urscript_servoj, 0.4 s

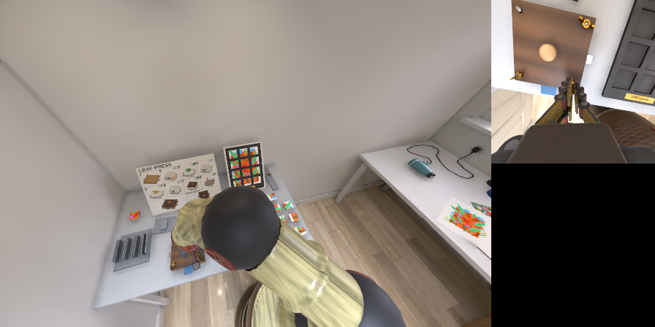R joints -58 5 46 101 1 28 33, 273 390 72, 0 1 -100, 42 -91 -1, 2. Torso joints 253. Base. Camera 51 191 925, 68 -4 -73, -6 -100 0
servoj([-1.0085, 0.0926, 0.7982, 1.7568, 0.0135, 0.4815, 0.5684])
rq_move(251)
set_torso([0.253])
set_base([0.000, 0.000, 0.0000])

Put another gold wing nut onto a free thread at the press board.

servoj([-1.0043, 0.0908, 0.7933, 1.7603, 0.0163, 0.4827, 0.9667])
rq_move(255)
set_base([0.000, 0.000, -0.0002])
